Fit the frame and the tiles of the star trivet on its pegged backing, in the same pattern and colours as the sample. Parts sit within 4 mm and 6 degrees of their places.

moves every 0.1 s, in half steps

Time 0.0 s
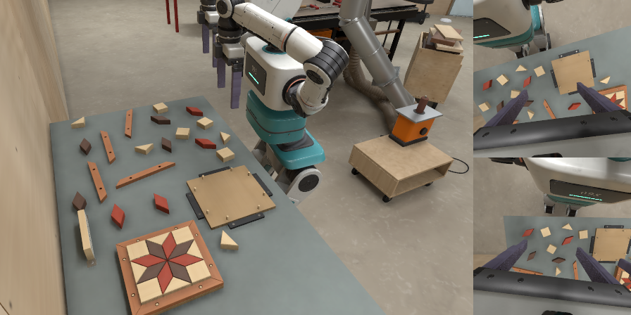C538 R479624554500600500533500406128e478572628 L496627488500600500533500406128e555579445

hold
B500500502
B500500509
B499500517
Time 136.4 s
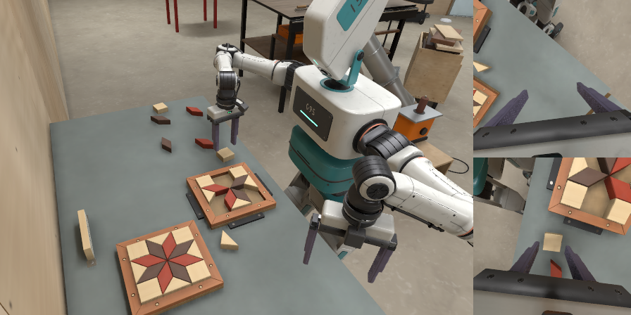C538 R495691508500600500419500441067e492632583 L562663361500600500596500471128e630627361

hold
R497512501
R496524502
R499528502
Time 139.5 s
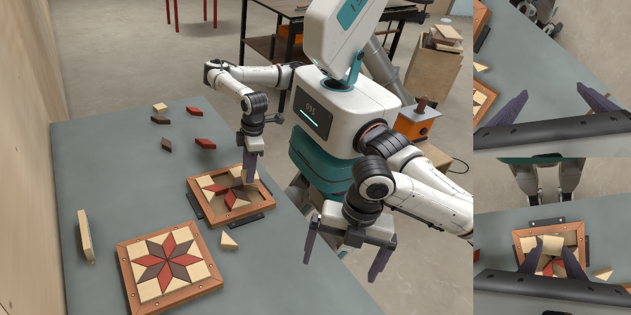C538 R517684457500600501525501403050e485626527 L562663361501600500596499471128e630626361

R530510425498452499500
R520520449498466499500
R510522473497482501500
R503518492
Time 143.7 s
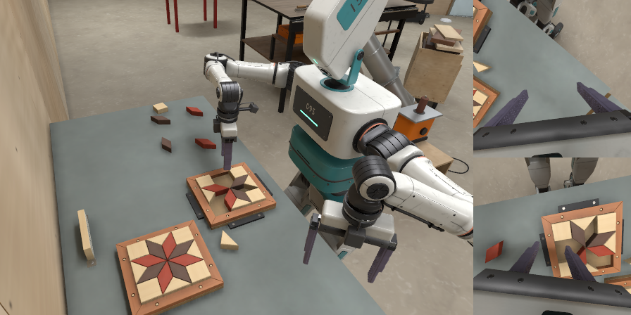C538 R495687483500600499511499401067e483631557 L562663361500600500596500471128e630626361

R419500612503532499500
R420500613502532501500
R421500611500530500500
R420500610500530500500e544498584
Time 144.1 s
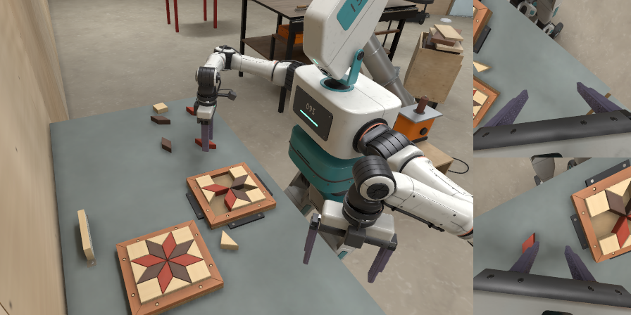C538 R477687508500600499487499401067e491633581 L562663361500600500596500471128e630626361

R420500610502532501500e542494569
R420500610502532501500
R420500613502530501500
R420500613502530501500
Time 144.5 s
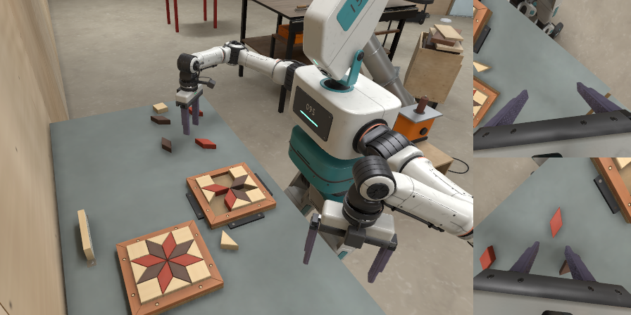C538 R459687533500600499463499407067e500633595 L562663361500600500596500471128e630627361

R420500610502532501500
R420500610502532501500
R420500610502530501500
R420500610503530502500
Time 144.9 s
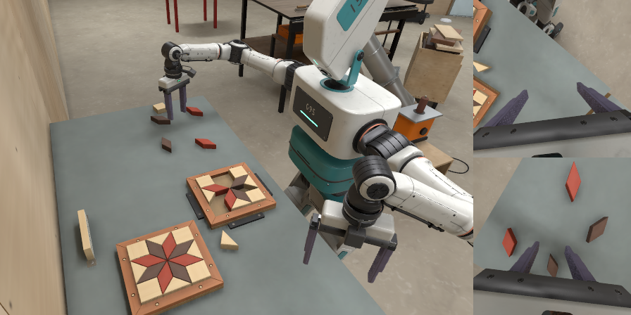C538 R441687558501600499442500419067e503633598 L562663361500600500596500471128e630627361

R419500607503530502500
R424498599501528503500e477486472
R431500589501526503500
R444504571503522502500
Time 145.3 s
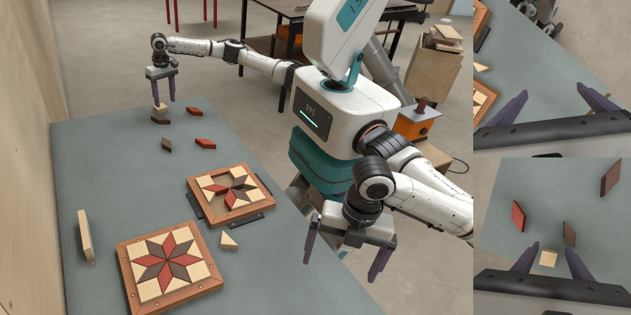C538 R425687581501600499425500433067e498631592 L562663361500600500596500471128e630627361

R457514551503514502500
R473518528503508502500
R488516509
R494510499
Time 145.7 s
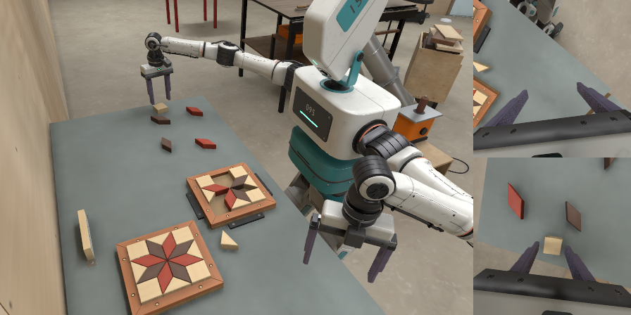C538 R419690588501600500421500439067e493631585 L562663361500600500596500471128e630627361

hold
hold
hold
R501512498
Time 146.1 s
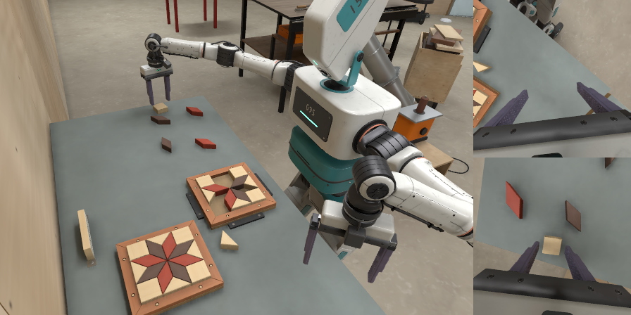C538 R419691588500600500421500439067e493631585 L562663361500600500596500471128e630627361

R499522497
R499526497
R499526497
R500520500
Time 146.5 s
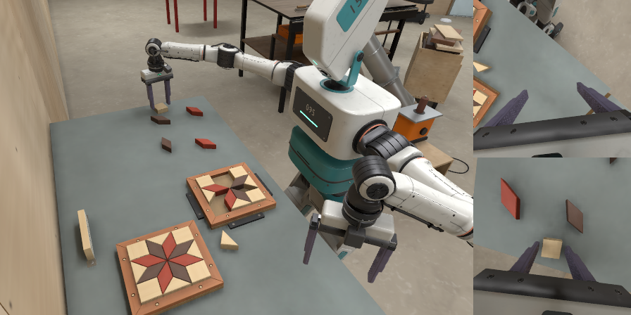C538 R419696588500600501421500439067e494634586 L562663361500600500596500471128e630627361

R499514502
hold
hold
R500500500500500500473
hold
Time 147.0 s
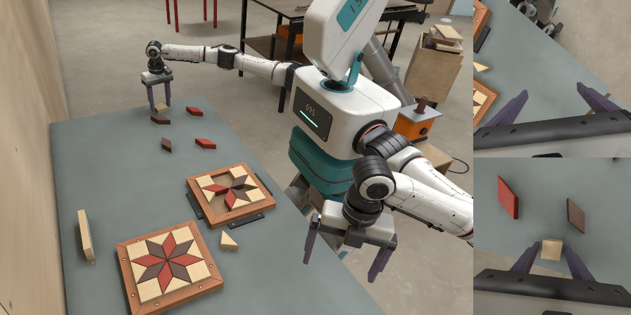C538 R419698588500600500421500439067e494634586 L562663361500600500596500471128e630627361

hold
hold
hold
hold
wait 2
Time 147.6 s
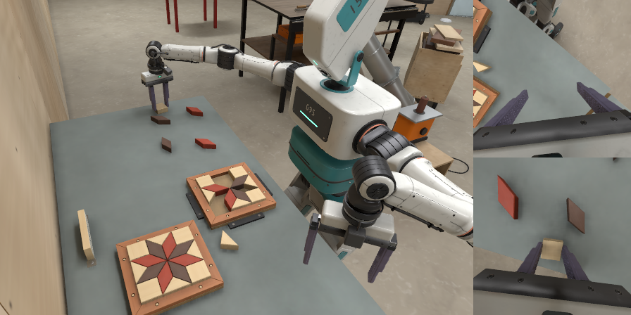C538 R419698588500600500421500439050e494634586 L562663361500600500596500471128e630627361

R502484497
R505466492
R513444475499494502500
R522432453498486499500
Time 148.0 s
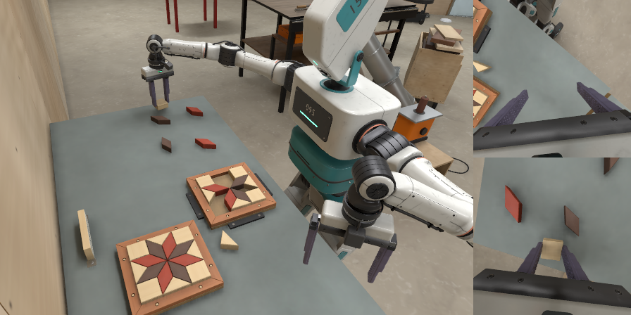C538 R421689584499600500423500436050e495632588 L562663361501600500596499471128e630627361

R538448424498480499500
R550474401500476500500
R555492388500472500500
R559498383499470497500
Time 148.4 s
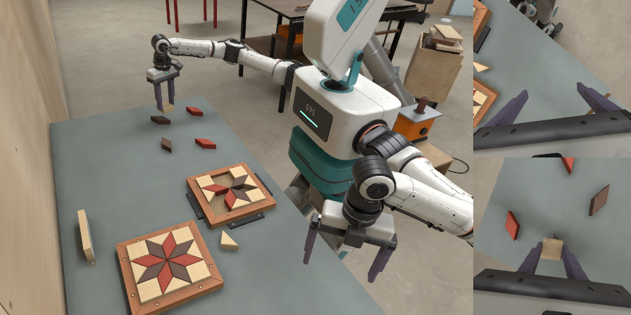C538 R432683562499600501437500423050e499631593 L562663361501600500596499471128e630627361

R560502382498470496500
R559502379497468498500
R559502379498468499500
R559502379499470497500e474494463
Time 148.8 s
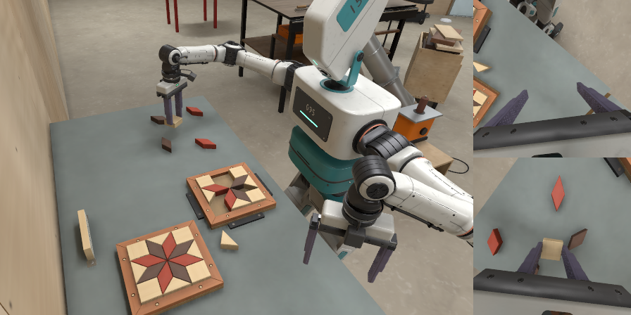C538 R445684536499600501457500410050e496632590 L562663361501600500596499471128e630627361

R559500379499470497500
R558500381498470499500
R557502382498470499500
R559500383498468499500
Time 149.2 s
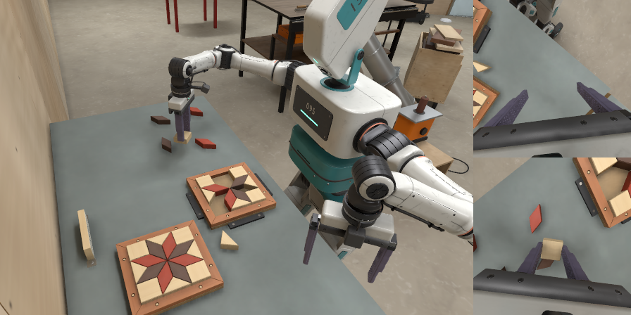C538 R458684509500600501479501402050e490631578 L562663361501600500596499471128e630626361

R560500382498470499500
R558500381498470499500e475488416
R557500382500470500500e478488406
R557498382500470500500
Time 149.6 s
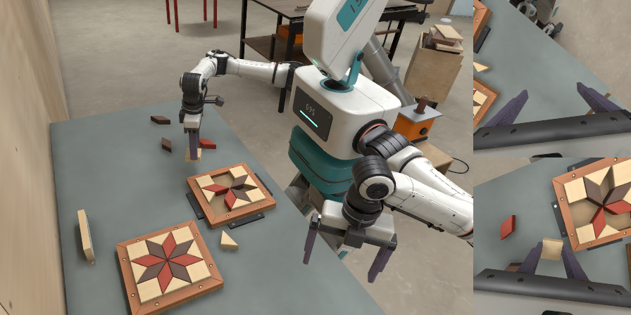C538 R471683483500600501503501400050e484629558 L562663361500600500596500471128e630627361

R559500383497470501500
R559502383497470501500
R557500382498470499500
R556498384500470500500
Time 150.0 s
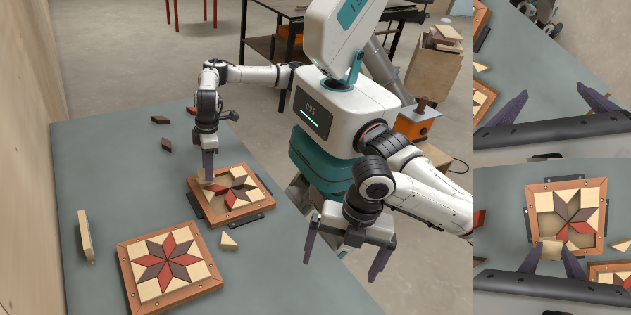C538 R484684457501600501526501403050e483629534 L562663361501600500596499471128e630626361

R554498390499470502500
R550502397497474501500
R538510420497480501500
R526518448497486501500
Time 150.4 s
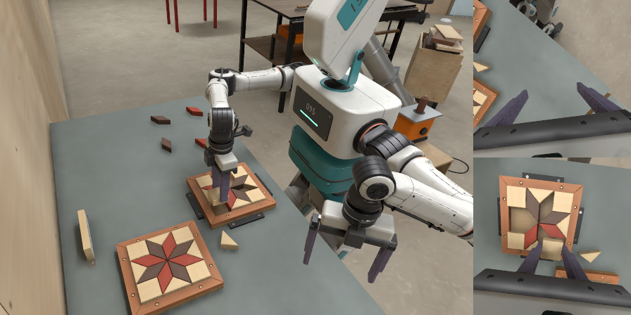C538 R494685437500600501543501410050e490628512 L562663361501600500596499471128e630626361

R512520472497492501500
R504518490
R498512499500500500500
R499504502
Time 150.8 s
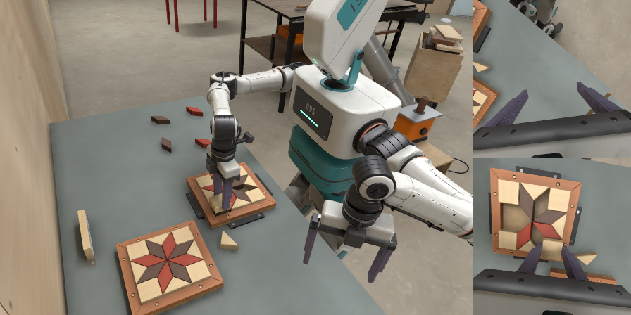C538 R495688434500600500545500411050e492630509 L562663361500600500596500471128e630626361

hold
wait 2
R500500500
R500504500
R500508500
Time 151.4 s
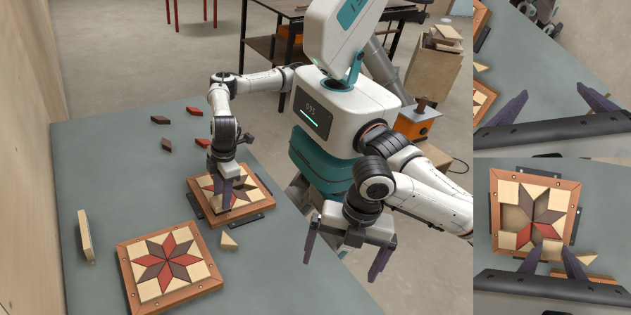C538 R495689434500600500545500411050e491630509 L562663361500600500596500471128e630626361

R500510500
R500510500
R500510500
R500510500
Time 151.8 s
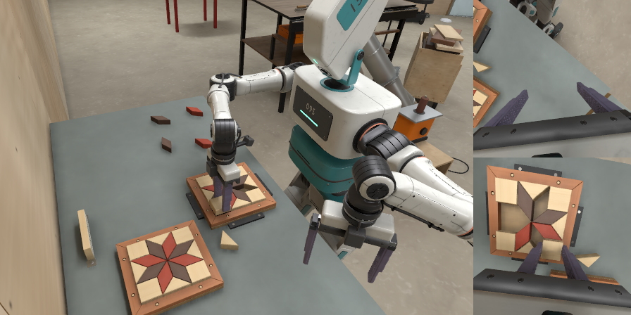C538 R495691434500600500545500411050e491631509 L562663361500600500596500471128e630626361

R500512500
R500512500
R500510500
R499510502
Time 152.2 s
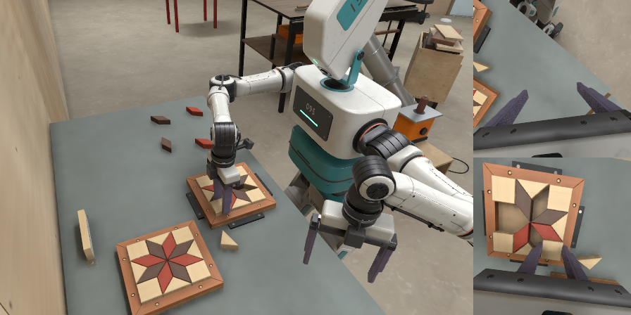C538 R495694434500600500545500411050e491632509 L562663361500600500596500471128e630626361

R499510502
R500508500
R500506500500500500510
R501504498500500500506
hold
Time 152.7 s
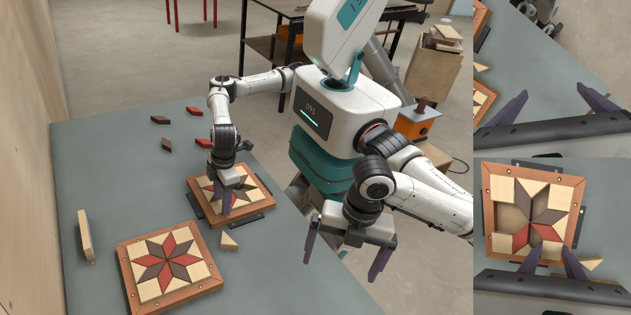C538 R495695435500600500545500411050e491633509 L562663361500600500596500471128e630626361

hold
hold
hold
hold
R500500500
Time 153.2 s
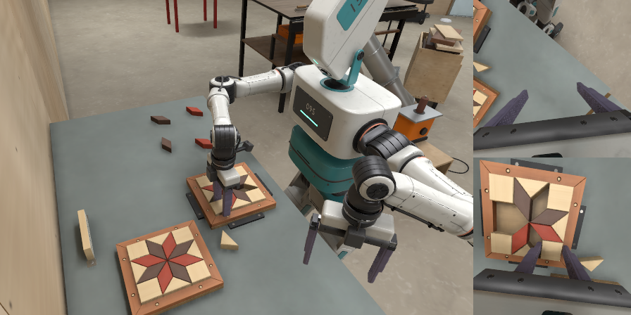C538 R495696434500600500545500411056e491633509 L562663361500600500596500471128e630626361

hold
hold
hold
R500486500
R501470503500500500496
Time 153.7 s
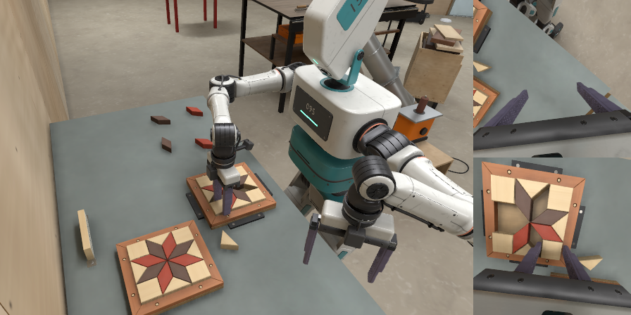C538 R495693434500600500545500411056e491633509 L562663361500600500596500471128e630626361

R498462515500502500500
R492460532500504500500
R485474562500510500500
R480490589500514500500
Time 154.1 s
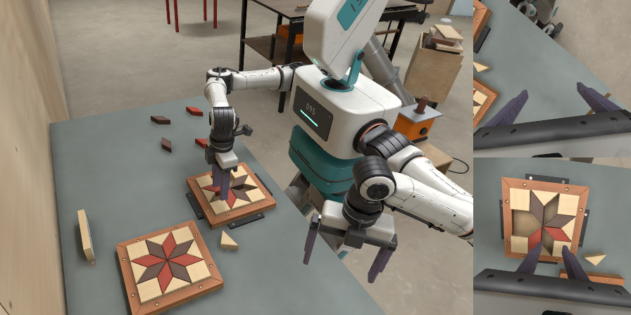C538 R493687445499600499540500408052e488629517 L562663361500600500596500471128e630626361

R476500610501516498500
R474502621501518498500
R474502625501518498500
R473500627501520498500
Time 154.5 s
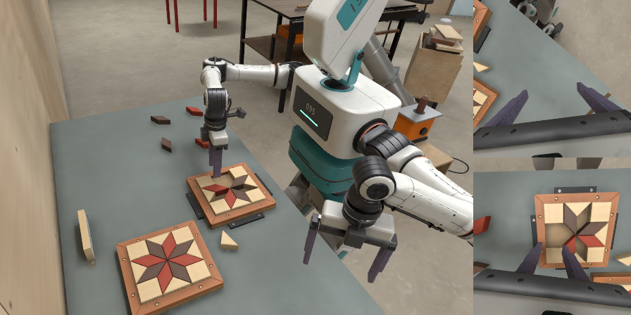C538 R487687471499600499527499404052e482631543 L562663361500600500596500471128e630626361

R473500627503520499500
R473502627503518499500
R473502627502518497500
R473500627501520498500
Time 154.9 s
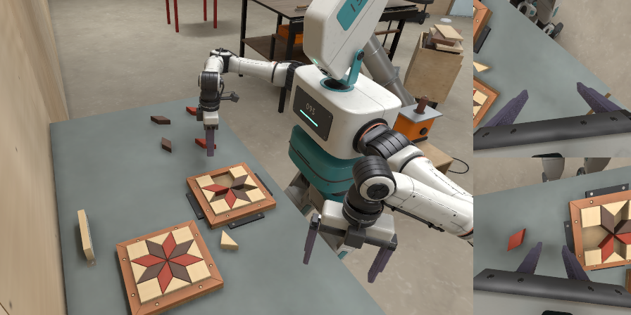C538 R481687499500600499512499401052e487633570 L562663361500600500596500471128e630626361

R473500620503518499500
R476502607503516499500
R483510584503512499500e543498567
R487516558503508499500
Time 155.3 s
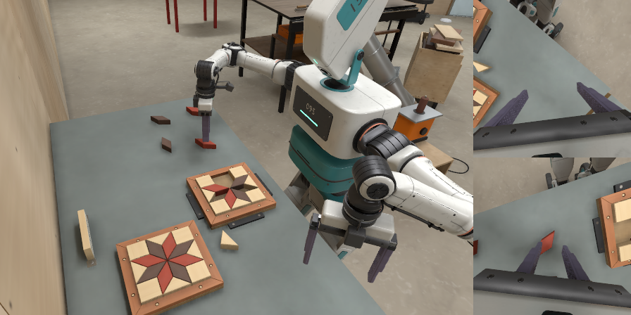C538 R476688521500600500501500400052e497633591 L562663361500600500596500471128e630626361

R493518531500506500500
R498518511
R499510502
hold
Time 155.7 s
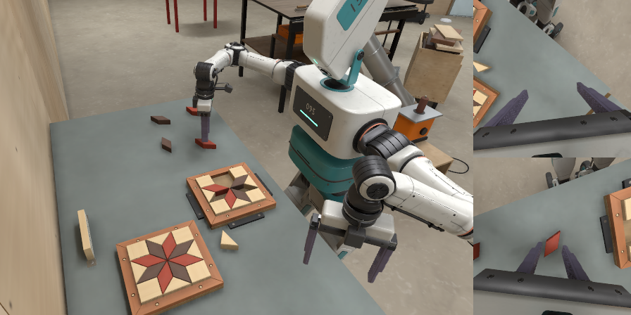C538 R475691523500600499500499400052e500634594 L562663361500600500596500471128e630626361

hold
hold
R498510499
R497520501
R497526501
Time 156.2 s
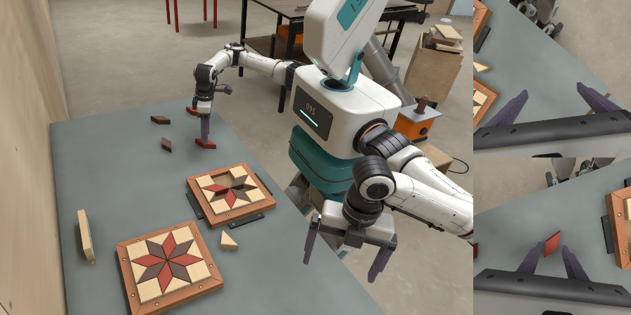C538 R475693523500600500500500400052e500635594 L562663361500600500596500471128e630626361

R499524502
R500518500
R500514500
hold
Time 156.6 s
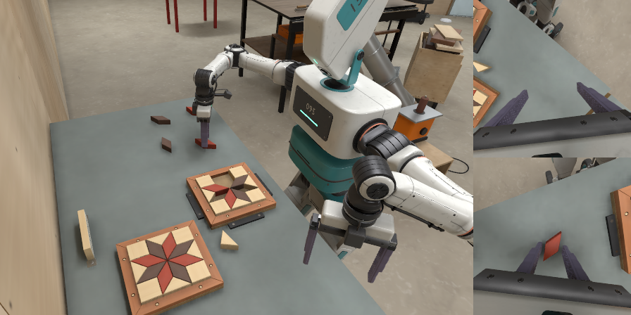C538 R475697523500600500500500400052e500636594 L562663361500600500596500471128e630626361

hold
R500500500500500500473
hold
hold
hold
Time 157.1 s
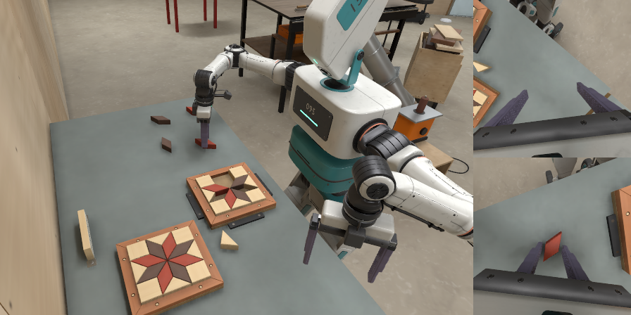C538 R475698524500600500500500400040e500636594 L562663361500600500596500471128e630626361

hold
hold
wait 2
R501484498
R504464493500498500500
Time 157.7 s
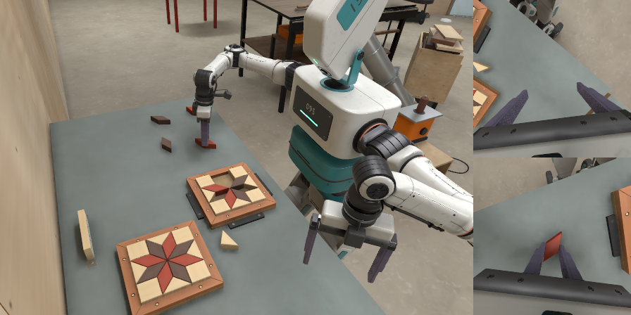C538 R475696523500600500500500400035e500636594 L562663361500600500596500471128e630626361

R512444477502494501500
R525434456500492500500
R539450430501486498500
R549474410501482498500e454480422
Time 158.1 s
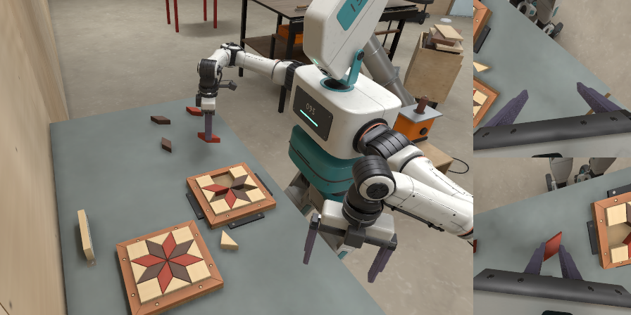C538 R480684514500600500507500400035e494632586 L562663361500600500596500471128e630626361

R555490400500480500500
R558498395498480499500
R559500393498480499500
R559502393498478499500
